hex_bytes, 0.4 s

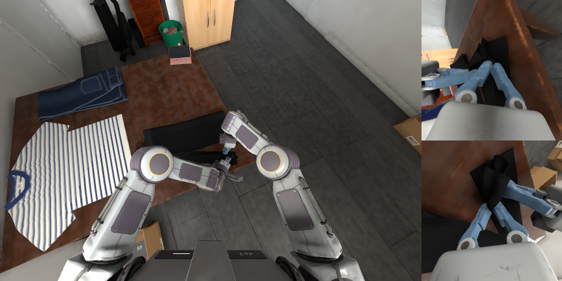R 73 671 208, -17 92 -36, -1 -37 -93, 3. L 84 685 161, 41 64 65, -34 77 -54, 0. Base. Head 0 69. Camera 1324, 0 93 36, 100 0 0

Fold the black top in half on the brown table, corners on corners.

80E7D77FA8077DA63CEF6800800800800800800FFF800800800800800
